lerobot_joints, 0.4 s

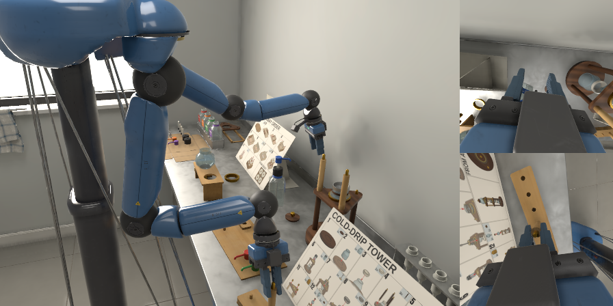R joints 16 -18 121 -21 -97 70, 313 -365 142, 0 -37 -93, -100 -1 0, 19. L joints -2 51 48 0 -83 -4, 761 194 260, 26 -1 -97, -9 -100 -1, 48. Torso joints 784. Base. Camera -6 -986 824, 28 87 -40, 95 -30 1
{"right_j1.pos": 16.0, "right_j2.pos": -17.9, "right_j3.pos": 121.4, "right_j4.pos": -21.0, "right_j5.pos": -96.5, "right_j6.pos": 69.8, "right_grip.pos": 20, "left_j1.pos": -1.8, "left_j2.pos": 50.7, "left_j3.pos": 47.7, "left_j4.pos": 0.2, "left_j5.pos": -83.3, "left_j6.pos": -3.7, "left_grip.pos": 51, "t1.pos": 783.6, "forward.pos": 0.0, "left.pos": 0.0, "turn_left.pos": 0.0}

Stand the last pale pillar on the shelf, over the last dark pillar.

{"right_j1.pos": 16.1, "right_j2.pos": -13.4, "right_j3.pos": 127.0, "right_j4.pos": -21.4, "right_j5.pos": -102.4, "right_j6.pos": 67.9, "right_grip.pos": 0, "left_j1.pos": -1.8, "left_j2.pos": 50.9, "left_j3.pos": 47.2, "left_j4.pos": 0.2, "left_j5.pos": -83.0, "left_j6.pos": -3.7, "left_grip.pos": 51, "t1.pos": 783.6, "forward.pos": 0.0, "left.pos": 0.1, "turn_left.pos": 0.0}
